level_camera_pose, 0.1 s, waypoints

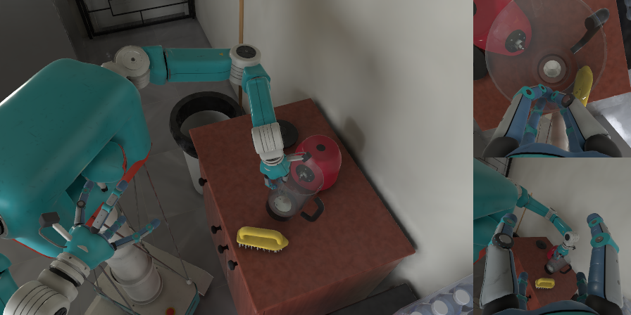R -217 607 346, 42 7 91, 87 25 -42, 126, tips 0 -73 123, 72 0 123, 0 72 123, -72 0 123. L 125 895 593, 23 97 7, 69 -11 -71, 7, tips 0 -3 120, 9 0 121, 0 -24 129, -19 0 128. Camera 1113, 0 80 60, 100 0 0
R446652336542507591587525458126t500500500i500500500m500500500r500500500 L531724398523597507569489429007t500500500i500500500m500500500r500500500

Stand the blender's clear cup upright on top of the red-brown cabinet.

R445652336542507591587525458126 L531725398524597507569488429000t500479480i485500491m499511497r513500495
